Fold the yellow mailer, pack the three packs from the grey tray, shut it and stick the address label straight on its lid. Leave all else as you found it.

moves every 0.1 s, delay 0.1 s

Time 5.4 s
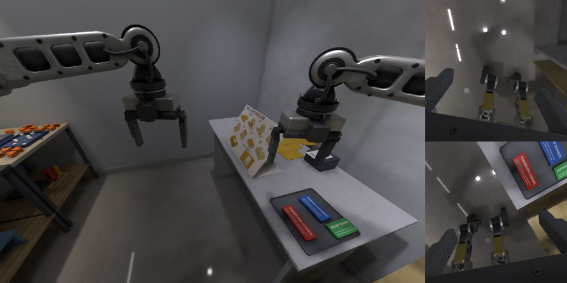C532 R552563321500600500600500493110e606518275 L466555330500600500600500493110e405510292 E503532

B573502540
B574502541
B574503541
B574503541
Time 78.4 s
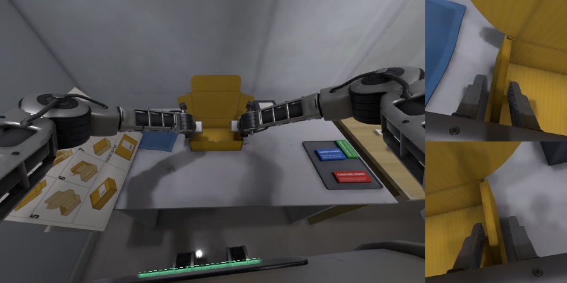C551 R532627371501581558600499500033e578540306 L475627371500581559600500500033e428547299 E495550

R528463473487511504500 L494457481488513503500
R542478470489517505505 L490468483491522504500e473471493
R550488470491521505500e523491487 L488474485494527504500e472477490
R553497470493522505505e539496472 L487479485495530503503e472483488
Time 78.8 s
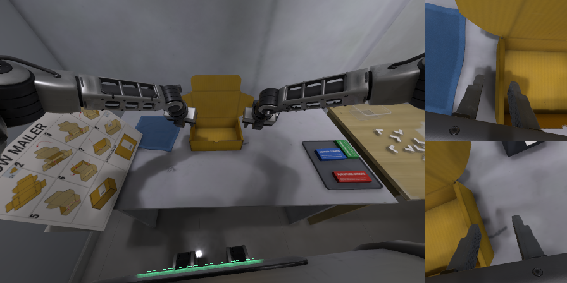C551 R546613360504590543598504481043e592528300 L471610364507589545597503477033e418532299 E495550

R554502470494522506500e541503467 L487481485496531503500
R555507469494523506505e535504467 L487480485496531504504
R553508470494523505500 L486480485496531504500
R552509471494523505505 L486481485496531504505
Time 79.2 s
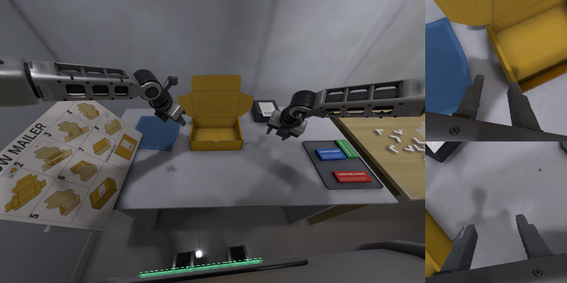C551 R568613346509594532585509449053e608527287 L466600357521592532576505436036e406525293 E495550

R553509471494522506500e527510462 L486480486496531504500e487493491
R553511471493522505505e523510461 L486481485496531504500
R553511471493522505500e519506464 L487481485496531504500
R552510471494522505505e516503465 L486482485496531504500
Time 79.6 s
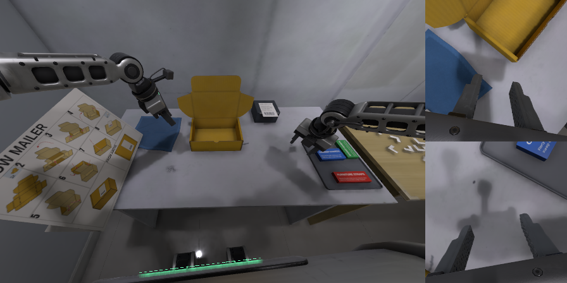C551 R591618334510598520563509423063e620531270 L459592351527595516539504408038e399524289 E495550

R553509471494522505500 L486480486496531504500
R552509471494522505506 L490485489497525503500
R552510471494522505500 L495493495
R552510472494522505505
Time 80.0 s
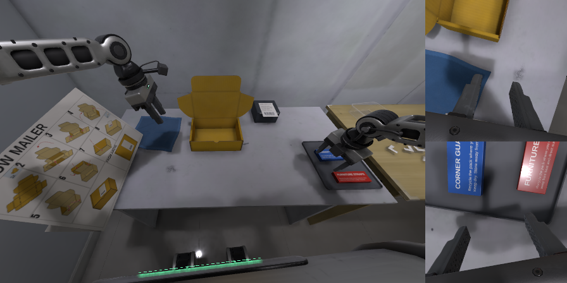C551 R611622322507599510537506407074e625533256 L455586346526597502503501400038e398523288 E495550

R552509472494522505500 L500501500500500500500
R540507477496517504500
R519503489498508502500
L500500500
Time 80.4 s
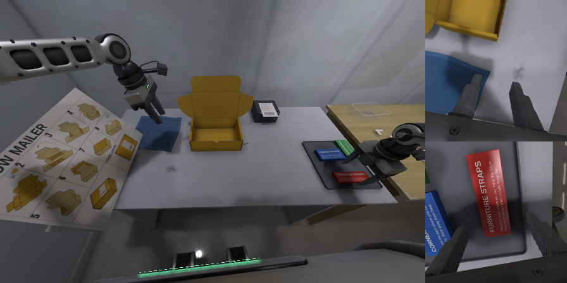C551 R633626309500600500505500400079e627534248 L454585345525597501500501400038e398523288 E495550

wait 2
R500500500
hold
L500499501
hold
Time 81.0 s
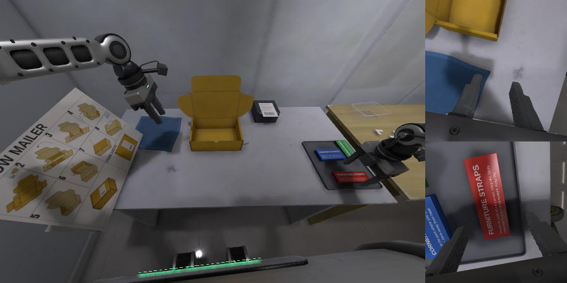C551 R633626309500600500505500400079e627534248 L455585345525597501500501400038e398523288 E495550

hold
hold
B504500500
B516500500
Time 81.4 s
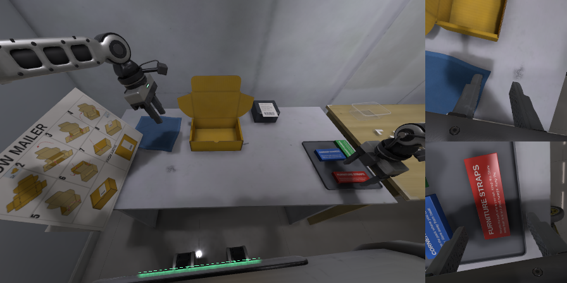C551 R633626309500600500505500400079e627534248 L455585345525597501500501400038e398522288 E495550

B533500500
B546500499
B550500499
B547500500
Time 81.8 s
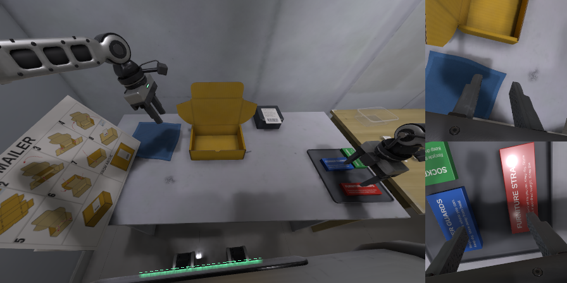C551 R633626309500600500505500400079e627534245 L455585345525597501500501400038e398522285 E495550

B536500500
B520500500
hold
hold
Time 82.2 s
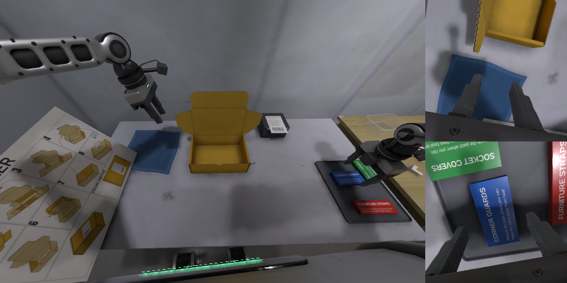C551 R633626309500600500505500400079e627534247 L455585345525597500500500400038e398522287 E495550

hold
hold
hold
hold
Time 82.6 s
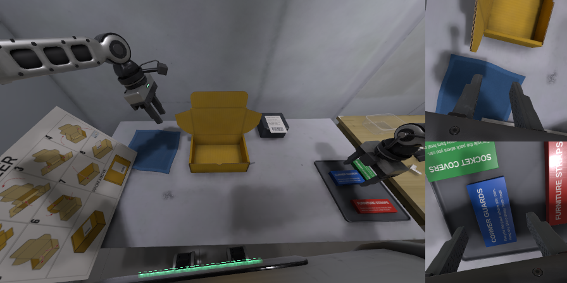C551 R633626309500600500505500400079e627534248 L455585345525597501500500400038e398522288 E495550

R499517501500500500488
R499531503500500500484
R499525502
R500511500500500500480
